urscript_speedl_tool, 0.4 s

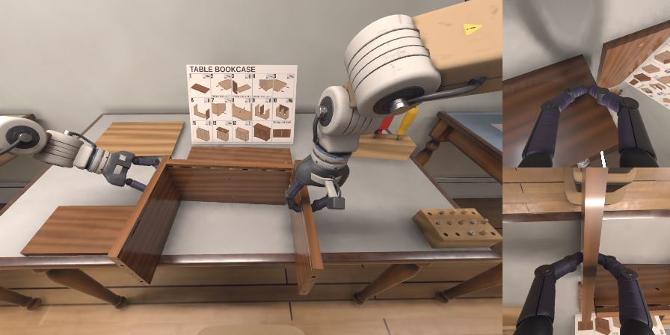R 122 370 252, -5 100 1, -100 -5 5, 10, tips 0 -11 145, 0 16 146. L -249 430 385, 72 66 20, 5 -34 94, 3, tips 0 11 144, 0 -8 147. Base. Head 0 44. Camera 508, 0 70 72, 100 0 0

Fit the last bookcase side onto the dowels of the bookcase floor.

speedl(in_tool([0.000, -0.016, -0.002, -0.10, -0.01, -0.01]), a=5) # right
rq_move(255) # right
set_thumb([0.000, 0.000, 0.000]) # right
set_index([0.000, 0.000, 0.000]) # right
speedl(in_tool([-0.001, 0.000, 0.001, 0.00, 0.00, 0.00]), a=5) # left
rq_move(255) # left
set_thumb([0.000, -0.032, -0.017]) # left
set_index([0.000, 0.063, -0.034]) # left
set_base([0.000, 0.000, 0.000])
set_head([0.00, 0.00])
